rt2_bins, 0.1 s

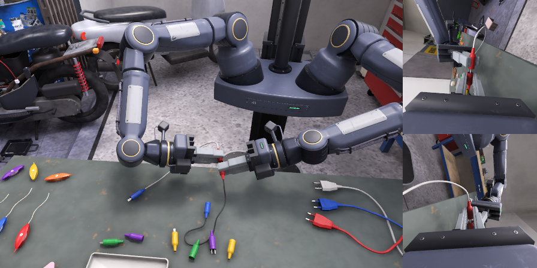R 501 -145 79, -35 92 -19, 9 24 97, 13. L 536 -123 74, 26 -91 -31, -26 25 -93, 13. Camera 1035 -61 597, -75 -18 -63, -24 97 0

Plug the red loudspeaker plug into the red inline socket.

0 128 128 128 128 128 128 255 127 127 128 128 128 128 255
